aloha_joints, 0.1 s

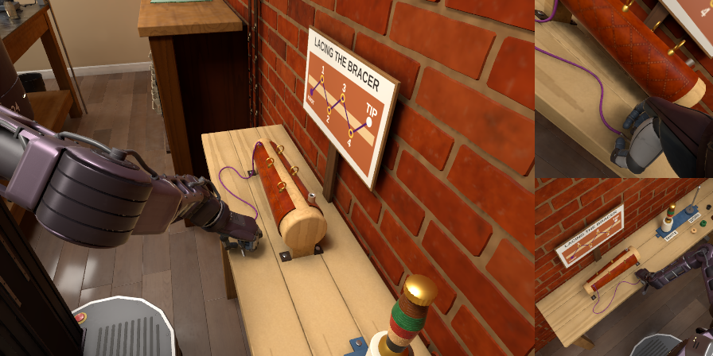R joints 77 43 -124 105 19 -52 103, 483 -161 -2, -1 0 -100, 100 -1 -1, 8, tips 15 25 90, 15 54 92, 5 37 63, -8 34 56, -18 33 50. Torso joints 752. Base. Camera 399 -661 568, 22 77 -60, 96 -27 1
[1.353, 0.752, -2.163, 1.831, 0.335, -0.902, 1.795, 0.10, 0.015, 0.025, 0.090, 0.015, 0.054, 0.092, 0.005, 0.037, 0.063, -0.008, 0.034, 0.056, -0.018, 0.033, 0.050, 0.752, 0.000, 0.000, 0.000]

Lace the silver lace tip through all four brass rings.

[1.344, 0.752, -2.161, 1.827, 0.327, -0.901, 1.798, 0.11, 0.015, 0.024, 0.091, 0.015, 0.055, 0.092, 0.005, 0.037, 0.063, -0.008, 0.034, 0.056, -0.017, 0.033, 0.051, 0.752, 0.000, 0.000, 0.000]
